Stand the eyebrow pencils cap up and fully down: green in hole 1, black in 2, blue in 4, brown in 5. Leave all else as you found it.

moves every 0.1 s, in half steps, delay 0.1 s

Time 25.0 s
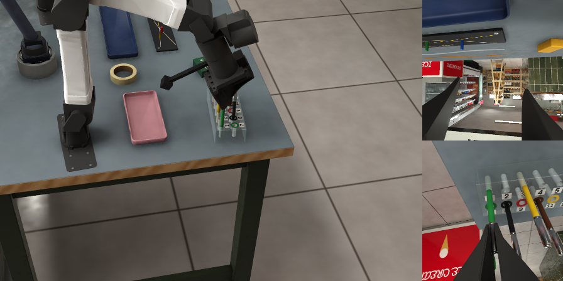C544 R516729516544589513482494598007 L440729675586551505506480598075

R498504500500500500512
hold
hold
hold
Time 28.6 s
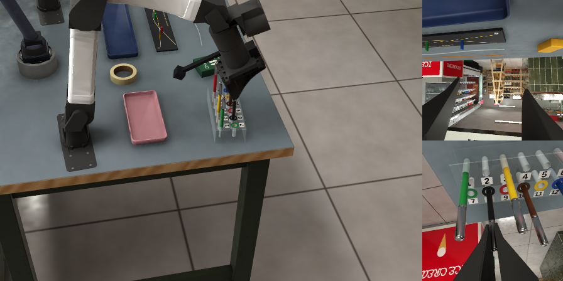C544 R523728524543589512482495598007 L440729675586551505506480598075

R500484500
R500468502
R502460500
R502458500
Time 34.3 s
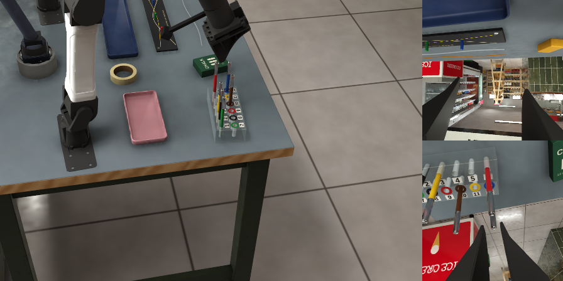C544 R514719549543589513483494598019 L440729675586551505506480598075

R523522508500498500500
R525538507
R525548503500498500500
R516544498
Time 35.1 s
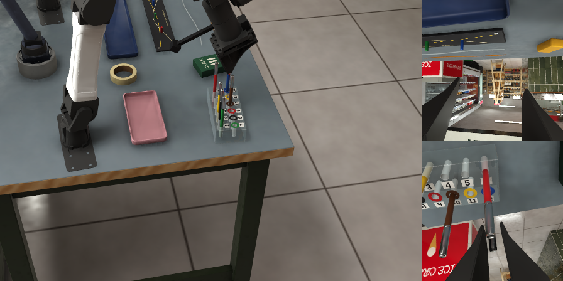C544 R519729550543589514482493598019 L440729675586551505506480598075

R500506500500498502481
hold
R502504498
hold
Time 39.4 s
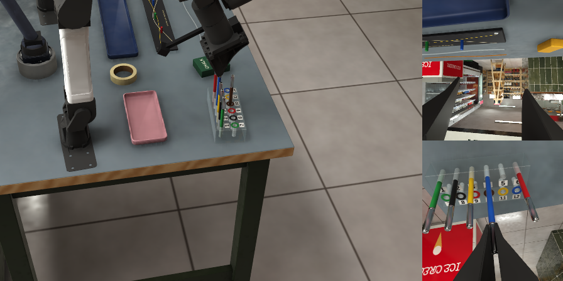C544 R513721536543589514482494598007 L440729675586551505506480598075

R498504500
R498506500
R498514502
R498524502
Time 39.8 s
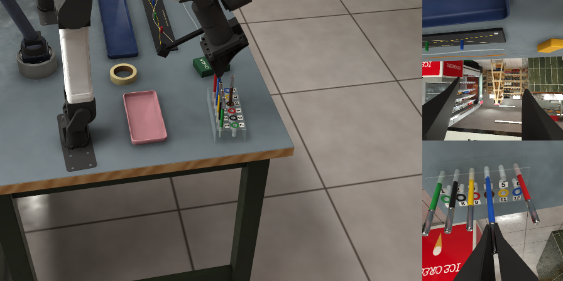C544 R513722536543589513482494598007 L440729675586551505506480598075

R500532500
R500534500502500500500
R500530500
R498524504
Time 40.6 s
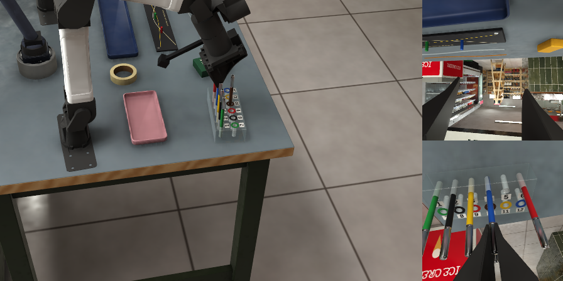C544 R513729536543589514481494598007 L440729675586551505506480598075

hold
R500504500
hold
hold
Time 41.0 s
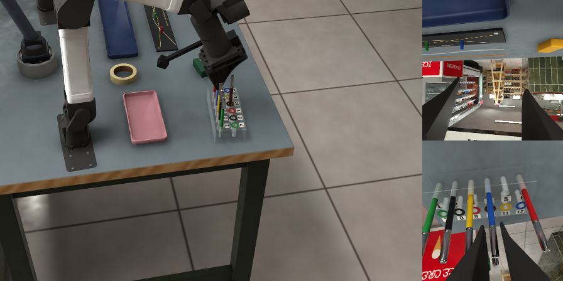C544 R513730536543589514482494598019 L440729675586551505506480598075

hold
R500482502
R500464500
R502446498502502500500
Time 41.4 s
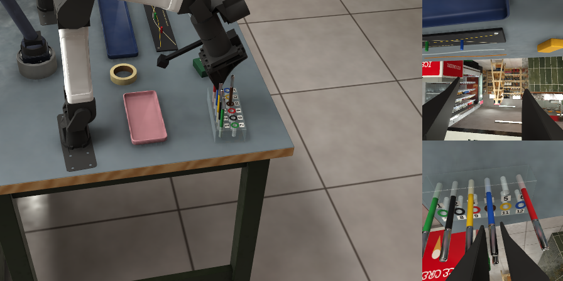C544 R513728536542590514481494598019 L440729675586551505506480598075

R504442500
R510450497
R514468496500502502500
R516492496
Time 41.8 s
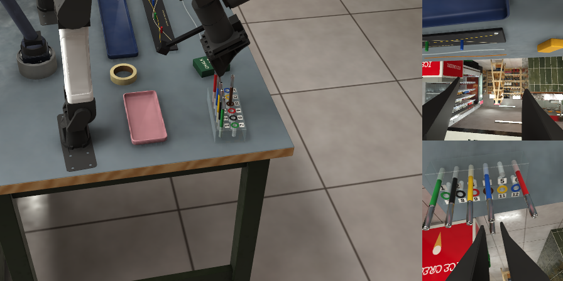C544 R514718535543589514482493598019 L440729675586551505506480598075

R516508498
hold
hold
hold
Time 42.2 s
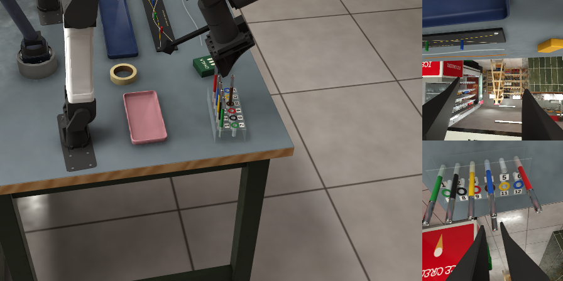C544 R516720535542590513483493598019 L440729675586551505506480598075

R514512502
R523524506
R527540509
R523546508
R514542502500500500500
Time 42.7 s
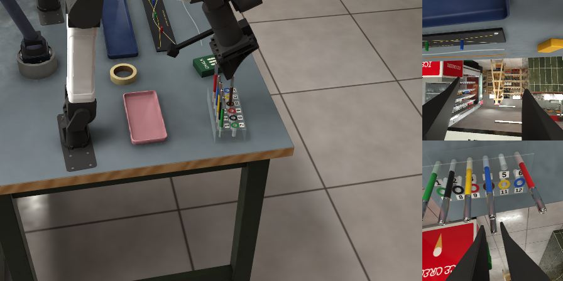C544 R520724536542590514483493598019 L440729675586551505506480598075

R508532501
hold
hold
hold
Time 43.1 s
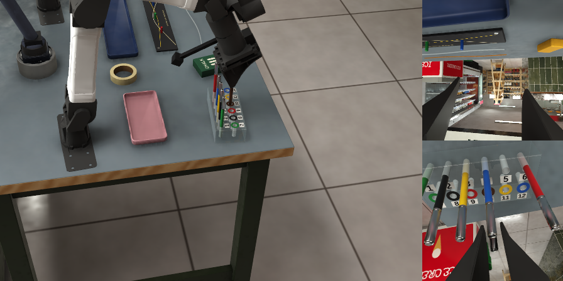C544 R521729537543589514483493598019 L440729675586551505506480598075

R500506500500498500481
hold
hold
R498506500500500502500
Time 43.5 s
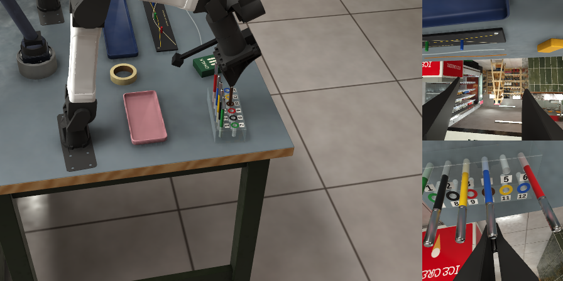C544 R521729537543589514482493598007 L440729675586551505506480598075

hold
hold
R498494502
R500484502
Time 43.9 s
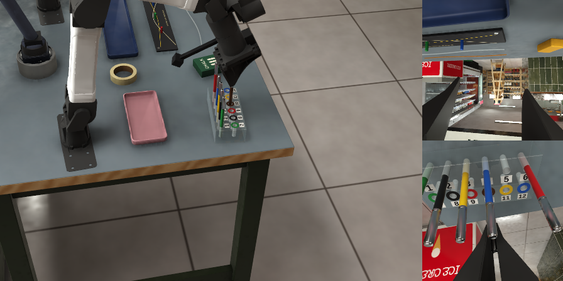C544 R521729537543589514482493598007 L440729675586551505506480598075

R500468500
R500458504
R500456498
R500460498
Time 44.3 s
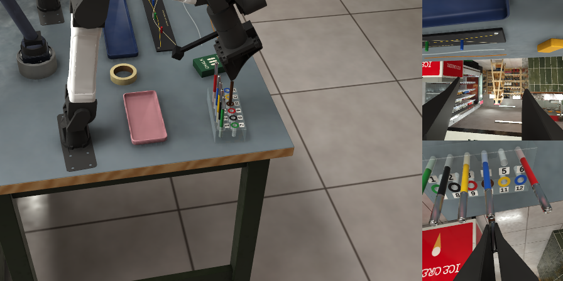C544 R521723537543589514482493598007 L440729675586551505506480598075

R494470503
R489478505
R481488508
R476490517
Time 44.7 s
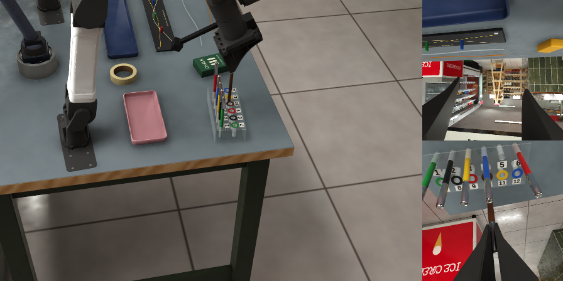C544 R520718537542590514482493598007 L440729675586551505506480598075

R472494523
R470498523
R474506517
R481508512
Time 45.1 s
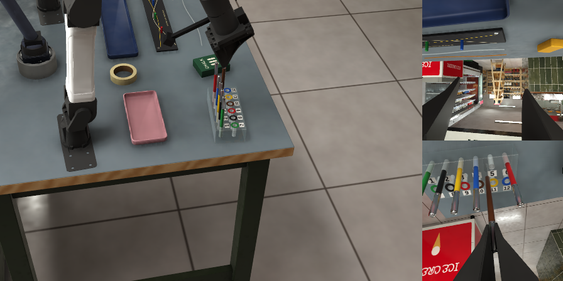C544 R515717541542590514482493598007 L440729675586551505506480598075

R491506507
hold
R498498502
hold
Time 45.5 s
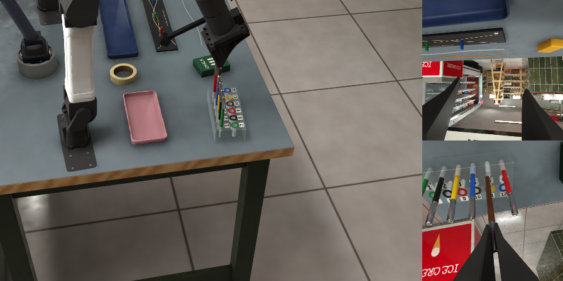C544 R513719542541590514482493598007 L440729675586551505506480598075

hold
R498500502
R496502504
R496504502
R496506500
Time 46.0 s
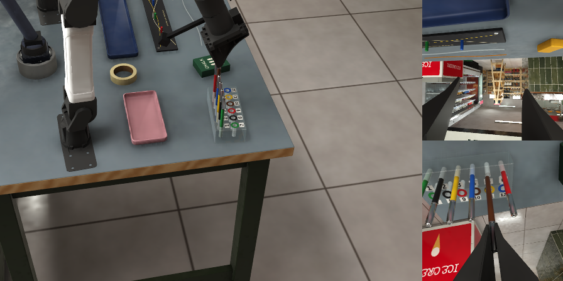C544 R513719542542590514482493598007 L440729675586551505506480598075

R498510500
R498514500
R500510500
hold
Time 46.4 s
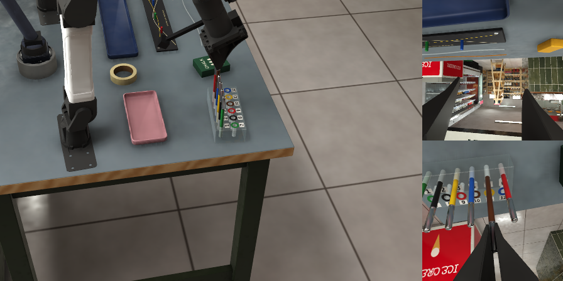C544 R512721542542590514482493598007 L440729675586551505506480598075

hold
hold
R498508500
R498520500
R500530500500500498500
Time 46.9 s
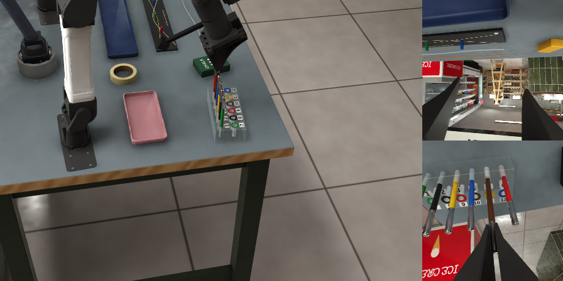C544 R512722542542590514482493598007 L440729675586551505506480598075

R500534500
R500528500500500496500
R500518498
R500508498
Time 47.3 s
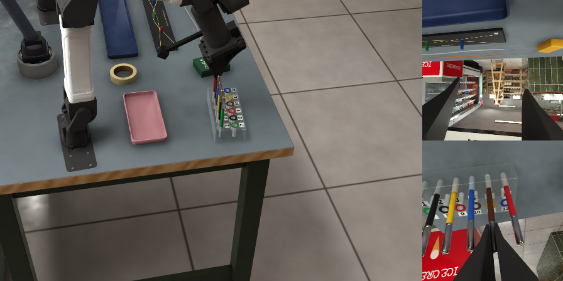C544 R512728542542589514482493598007 L440729675586551505506480598075

hold
hold
R502504500498500500512
hold
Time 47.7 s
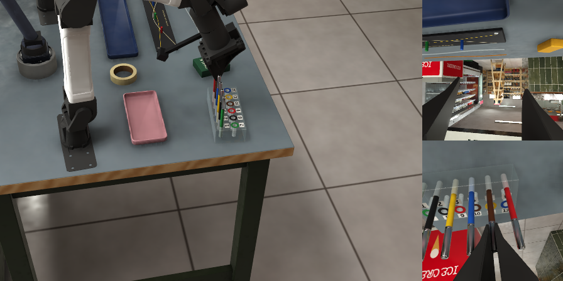C544 R512729542543589514482493598007 L440729675586551505506480598075

hold
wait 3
R502486500
R500470500
R498452498
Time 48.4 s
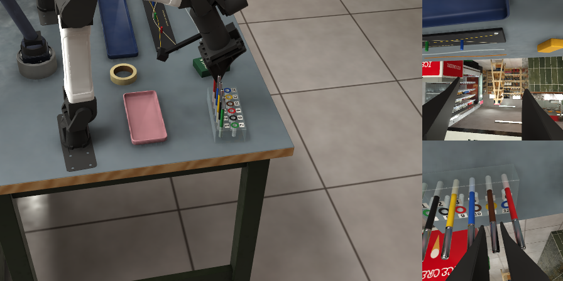C544 R512728542543589514482493598019 L440729675586551505506480598075

R491444491498502500516
R468446481
R444456468500500502540
R420468452500500502540
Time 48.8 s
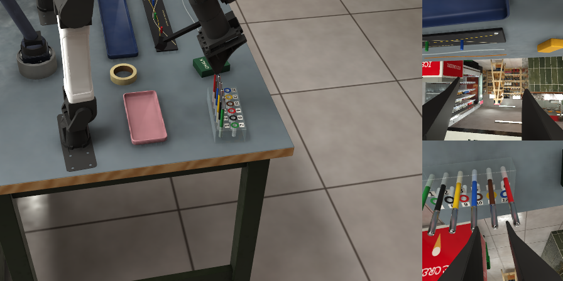C544 R510720540542590513483494598035 L440729675586551505506480598075

R408480446
R414492453
R434498465
R464502480
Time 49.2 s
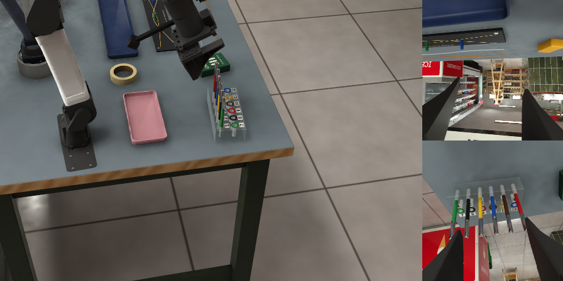C544 R495715532542590513483494598075 L440729675586551505506480598075

R483502490
hold
hold
hold
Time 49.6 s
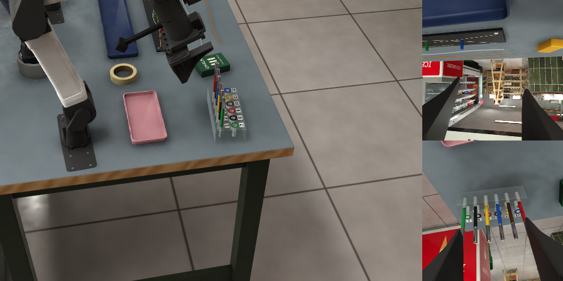C544 R491715529542590513483494598075 L440729675586551505506480598075

hold
hold
hold
hold
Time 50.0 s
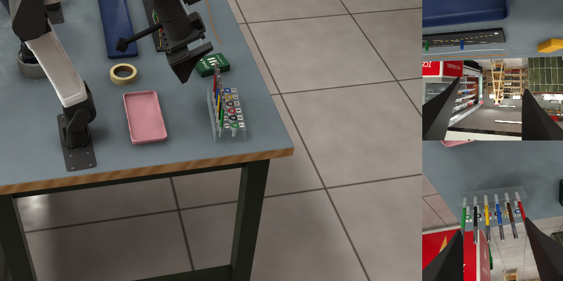C544 R491715529542590513483494598075 L440729675586551505506480598075

hold
hold
hold
hold
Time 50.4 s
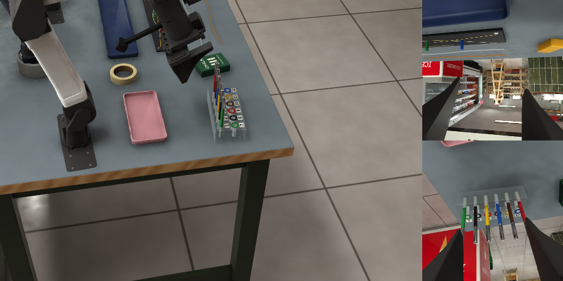C544 R491715529542590513483494598075 L440729675586551505506480598075

done
